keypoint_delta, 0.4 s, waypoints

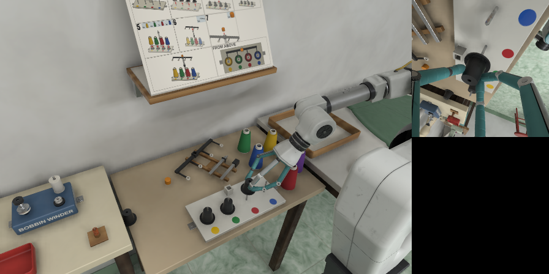R 167 684 587, -56 82 -11, 24 3 -97, 18, tips 0 -35 199, 4 4 199, -5 2 199. Camera 787, 1 63 78, 100 -2 0

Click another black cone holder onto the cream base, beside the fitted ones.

R500527500504501486497500516t500510499i491493496m508493496
